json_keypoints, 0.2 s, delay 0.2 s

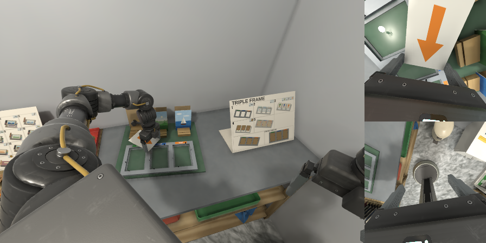R 380 -73 408, 0 0 -100, 0 -100 0, 110. L 429 564 66, 2 1 -100, 98 19 2, 99. Head 42 41. Camera 114 57 731, 56 50 -66, 67 -74 0
{"right": {"points": [380.1, -72.5, 528.3, 380.0, -7.6, 408.3, 380.0, -137.6, 408.4]}, "left": {"points": [427.2, 563.0, 185.6, 487.4, 575.3, 66.6, 370.7, 552.1, 64.7]}, "head": [0.732, 0.720]}

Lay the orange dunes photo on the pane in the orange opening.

{"right": {"points": [379.6, -72.8, 528.7, 379.5, -7.8, 408.7, 379.5, -137.8, 408.6]}, "left": {"points": [492.1, 519.5, 185.5, 526.0, 568.8, 67.1, 466.1, 472.9, 64.1]}}
